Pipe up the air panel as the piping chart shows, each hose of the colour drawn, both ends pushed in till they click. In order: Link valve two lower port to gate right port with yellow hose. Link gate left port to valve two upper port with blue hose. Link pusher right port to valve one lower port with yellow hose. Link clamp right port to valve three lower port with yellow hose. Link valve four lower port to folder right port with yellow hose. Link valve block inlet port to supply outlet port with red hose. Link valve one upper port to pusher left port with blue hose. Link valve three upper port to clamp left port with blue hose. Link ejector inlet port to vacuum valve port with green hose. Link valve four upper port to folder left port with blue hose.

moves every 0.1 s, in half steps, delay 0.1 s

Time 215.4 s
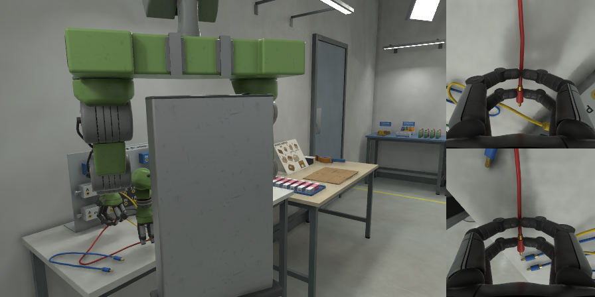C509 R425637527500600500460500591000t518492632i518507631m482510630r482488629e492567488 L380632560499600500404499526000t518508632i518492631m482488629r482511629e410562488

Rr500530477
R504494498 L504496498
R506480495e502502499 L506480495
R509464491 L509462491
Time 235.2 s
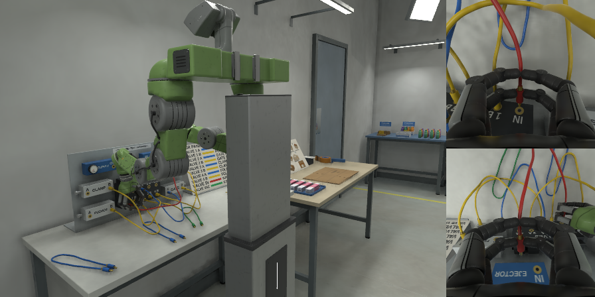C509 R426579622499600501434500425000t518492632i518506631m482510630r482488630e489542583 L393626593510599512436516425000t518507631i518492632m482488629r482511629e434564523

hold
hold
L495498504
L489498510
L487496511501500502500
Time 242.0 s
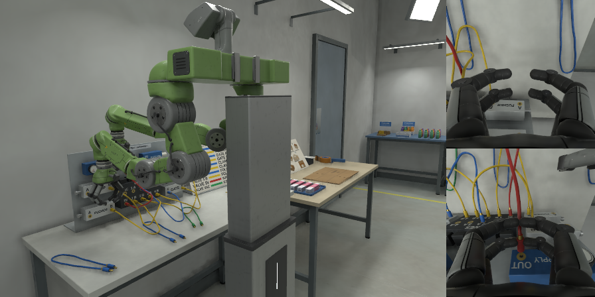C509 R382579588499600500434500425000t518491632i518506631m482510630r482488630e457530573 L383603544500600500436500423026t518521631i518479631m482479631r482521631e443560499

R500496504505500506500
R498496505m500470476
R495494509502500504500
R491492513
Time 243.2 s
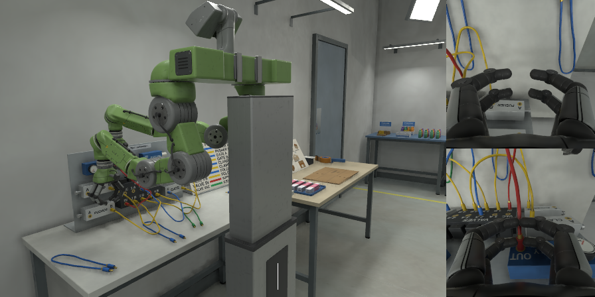C509 R379578591496600503434500425000t518491632i518506631m482510630r482488630e454529574 L384602543500600500436500423026t518521631i518479631m482479631r482521631e443560499

R502500504
R504500503 L497502504
hold
hold
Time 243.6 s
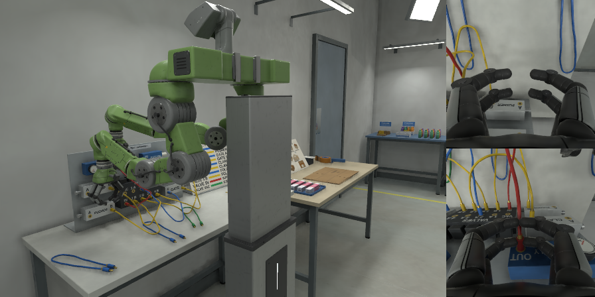C509 R379578591496600503434500425000t518491632i518506631m482510630r482488630e456531574 L383603544500600500436500423026t518521631i518479631m482479631r482521631e443560499

R502498504
Ri500469472m500471475
R504498503t501517485i500476481m500477483r500524483
R503498501t501504493i500494493m500492494r500509494
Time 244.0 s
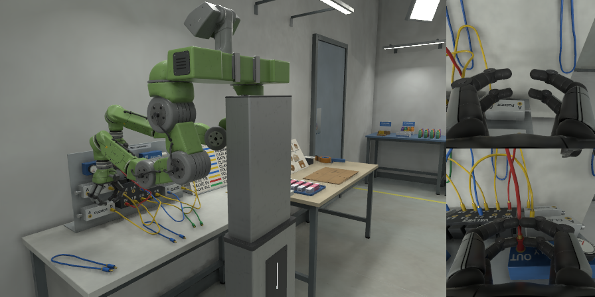C509 R379578591496600503434500425000t518491632i518506631m482510630r482488630e456531574 L383603543500600500436500423026t518521631i518479631m482479631r482521631e443560499

Rt501494498i500508499m500504500r500497500
R504500500t500493498i500511499m500506500r500496500
R504498500t500492500i500512501m500506500r500496500
R505496497t500496500i500506501m500505500r500496500
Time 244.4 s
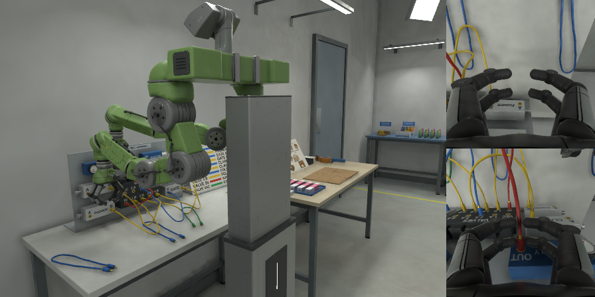C509 R379578591496600503434500425014t518485630i518515630m482515630r482485630e456531573 L383603544500600500436500423026t518521631i518479631m482479631r482521631e443560499

R510484493t500499500m500502500r500499500
R517474489t500499500i500501500m500502500r500498500
R529472486500508500500t500496500i500504500m500504500r500496500
R540476483500520500500
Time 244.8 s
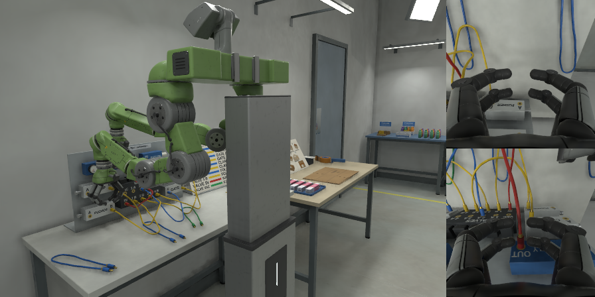C509 R382574589495600504432500426020t519482630i518518630m482518630r482482630e459530572 L383603544500600500436500423026t518521631i518479631m482479631r482521631e443560499

R554500487499542498500
R564524495499564498500
R570538502499576498500
R572542503497580499500
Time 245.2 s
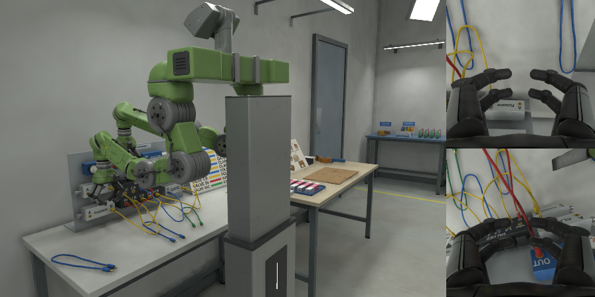C509 R394577587497600505409499459025t519479630i518521630m482521630r482479630e470533570 L383603543500600500436500423026t518521631i518479631m482479631r482521631e443560499

R574544502497584499500
R574544502496586497500
R574546502496584497500
R572544503497582499500
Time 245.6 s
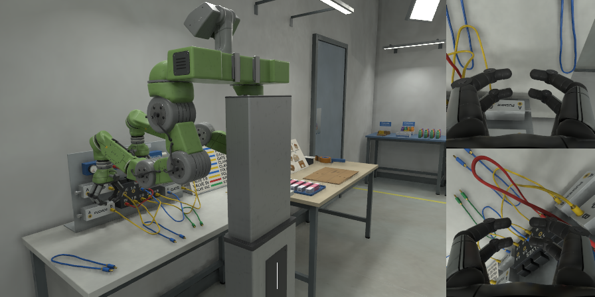C509 R409587588500600504402499519026t519479630i518521630m482521630r482479630e484537569 L383603544500600500436500423026t518521631i518479631m482479631r482521631e443560499

R572544501499582498500
R572542501499582498500
R572544501500580500500
R572544501498580501500
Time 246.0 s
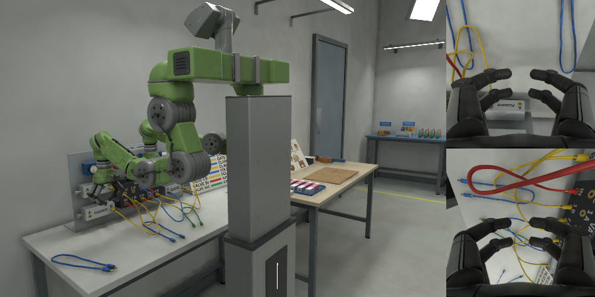C509 R423596588501600503430499571026t519479630i518521630m482521630r482479630e496549567 L383603544500600500436500423026t518521631i518479631m482479631r482521631e443560499

R572544501497580499500
R572544501497580499500
R570542502500580500500
R569542500500582500500
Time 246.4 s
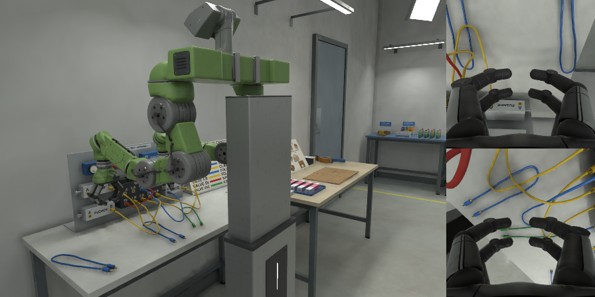C509 R436604588501600500474500597026t519479630i518521630m482521630r482479630e506556566 L383603544500600500436500423026t518521631i518479631m482479631r482521631e443560499

R571544499500582500500
R573544500500584500500
R573544500500582500500
R569542500500578500500
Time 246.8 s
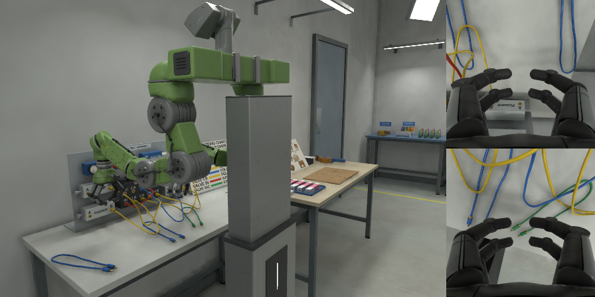C509 R451613589501600500535500594026t519479630i518521630m482521630r482479630e520560562 L383603544500600500436500423026t518521631i518479631m482479631r482521631e443560499

R555532500502564499500
R540522500503546501500
R521512498500524500500
R508504498500508500500
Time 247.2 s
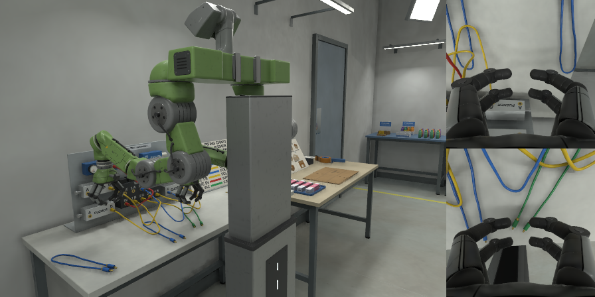C509 R462620589500600500570500571026t519479630i518521630m482521630r482479630e531560557 L384603544500600500436500423026t518521631i518479631m482479631r482521631e443560499

hold
hold
B499501500
B492505499
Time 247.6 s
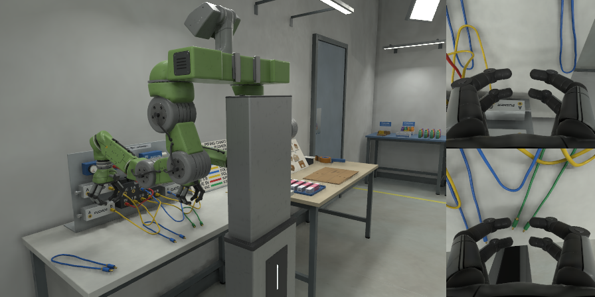C509 R462620589500600500571500570026t519479630i518521630m482521630r482479630e532560557 L383603544500600500436500423026t518521631i518479631m482479631r482521631e443560499

B480512497
B470518496
R505494487 B469519496
B478514497
